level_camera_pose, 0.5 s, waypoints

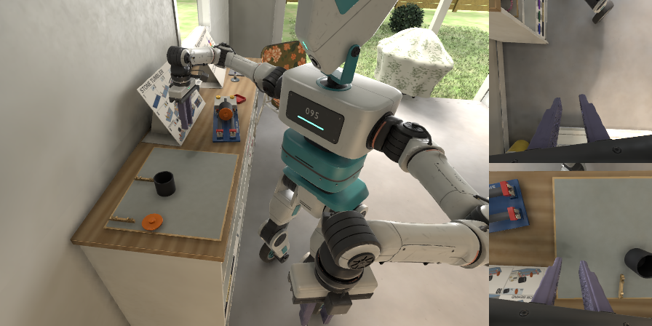R -213 572 922, 0 100 0, -26 0 -96, 32. L 151 572 218, 0 100 0, 100 0 8, 32. Base. Camera 750, 1 64 77, 100 -2 0
R447643481500600500474500404032 L538643305500600500600500508032 B500500500

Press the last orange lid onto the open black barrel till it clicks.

B500500342
